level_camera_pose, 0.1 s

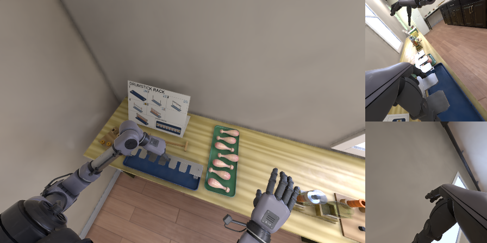R 296 523 78, 53 45 71, 25 -89 38, 96, tips 15 -12 123, 26 105 124, 5 106 125, -16 106 122, -40 102 103. L -120 702 237, 1 100 -1, -98 1 22, 65, tips 14 8 124, 25 -99 126, 5 -45 63, -12 -43 55, -28 -40 51. Base. Camera 877, 0 84 54, 100 0 0
R574631270553545571525411538096t500500500i500500500m500500500r500500500l500500500 L470675309501600499402501522065t500500500i500500500m500500500r500500500l500500500 B500500500

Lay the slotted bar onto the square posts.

L470675309501600499403501522065t501500500i500501500r500501500
